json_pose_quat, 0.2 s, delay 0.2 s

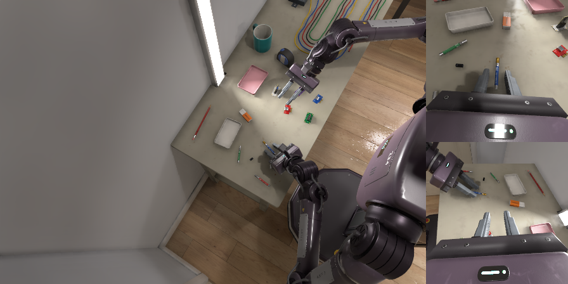R 465 -139 124, 26 73 -63, 96 -16 21, 28. L 426 27 15, 70 -26 -66, -34 -94 0, 32. Camera 308 355 1145, 28 -20 -94, -84 -53 -14
{"right": {"position": [0.465, -0.139, 0.124], "rotation": [0.199, -0.659, -0.616, -0.384], "gripper": 0.028}, "left": {"position": [0.426, 0.027, 0.015], "rotation": [0.072, 0.898, -0.159, 0.405], "gripper": 0.032}}

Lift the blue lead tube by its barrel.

{"left": {"position": [0.427, 0.027, 0.015], "rotation": [0.071, 0.898, -0.160, 0.404], "gripper": 0.000}}
